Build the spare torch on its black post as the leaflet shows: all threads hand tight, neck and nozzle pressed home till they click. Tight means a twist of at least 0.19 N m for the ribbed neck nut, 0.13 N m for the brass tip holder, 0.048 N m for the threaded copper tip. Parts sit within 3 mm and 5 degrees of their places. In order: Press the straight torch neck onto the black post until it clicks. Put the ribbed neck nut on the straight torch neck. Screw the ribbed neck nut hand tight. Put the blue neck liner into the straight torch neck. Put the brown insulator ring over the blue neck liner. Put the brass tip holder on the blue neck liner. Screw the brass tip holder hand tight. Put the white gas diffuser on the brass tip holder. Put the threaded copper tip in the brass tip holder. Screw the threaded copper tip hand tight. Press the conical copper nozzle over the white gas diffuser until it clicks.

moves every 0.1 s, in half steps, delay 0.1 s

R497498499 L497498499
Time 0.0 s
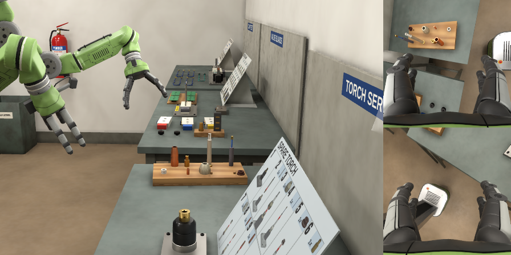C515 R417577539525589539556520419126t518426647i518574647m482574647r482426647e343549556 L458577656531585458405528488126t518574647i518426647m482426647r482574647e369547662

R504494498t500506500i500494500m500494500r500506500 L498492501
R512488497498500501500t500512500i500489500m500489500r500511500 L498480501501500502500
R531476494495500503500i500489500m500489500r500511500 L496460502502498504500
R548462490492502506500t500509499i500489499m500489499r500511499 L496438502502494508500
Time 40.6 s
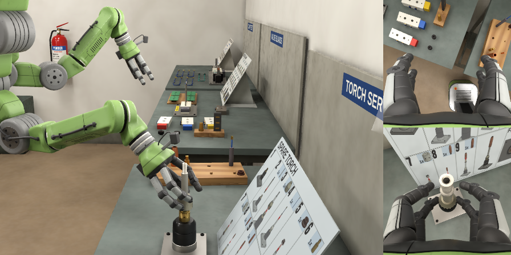C515 R499604497566571475465500406048t518468646i518532647m482524650r482477649e387577539 L453561688544589514531500405126t518574647i518426647m482426647r482574647e375555650

R498514501
R497510499
R498508501
hold
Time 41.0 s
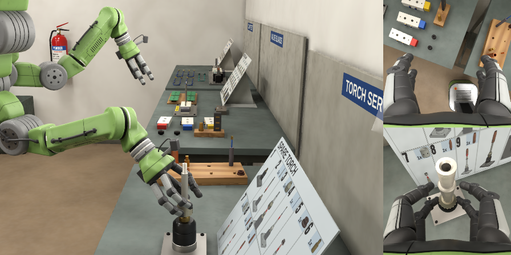C515 R499607497566570475465500406048t518468646i518532647m482524650r482477649e387578539 L453561688544589514531500405126t518574647i518426647m482426647r482574647e375555650

hold
R497506499503500501500
hold
hold
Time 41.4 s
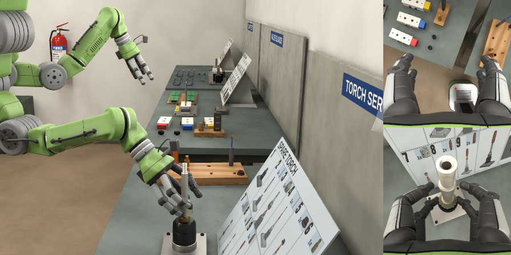C515 R499607497567570475465500406048t518468646i518532647m482524650r482477649e387578539 L453561689544589514531500405126t518574647i518426647m482426647r482574647e375555650

R498506501500518500500
R498508501501538502500
R498508501501556502500
R497508499501566502500
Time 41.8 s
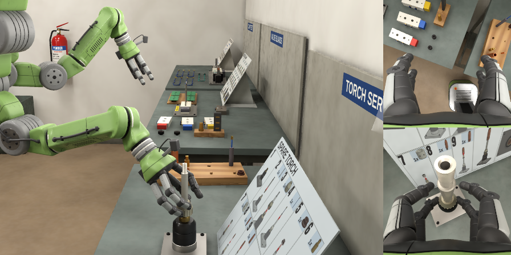C515 R499607497563571467454500411048t518468646i518532647m482524650r482477649e388578539 L453561689544589514531500405126t518574647i518426647m482426647r482574647e375555650

R497506499501572502500
R499506498500574500500
R499506498500574500500
R497504499500572500500
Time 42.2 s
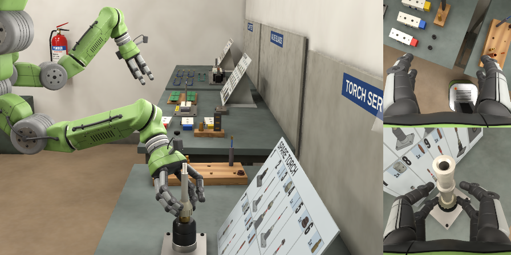C515 R499607496541571443418501442048t518468646i518532647m482524649r482477649e398577540 L453561689544589514531500405126t518574647i518426647m482426647r482574647e375555650

R497502499500560500500
R497502499501544502500
R497502499501524502500
hold
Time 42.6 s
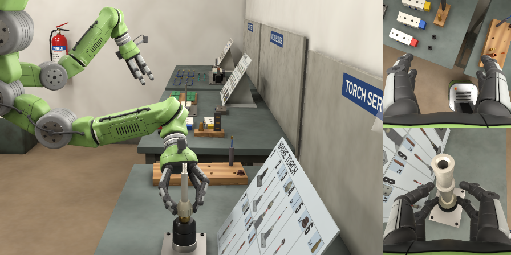C515 R498607496515571431402501480048t518468646i518532647m482524649r482477649e412573541 L453561689544589514531500405126t518574647i518426647m482426647r482574647e375555649

hold
hold
Rm500511500r500490500
Rm500514500r500486500
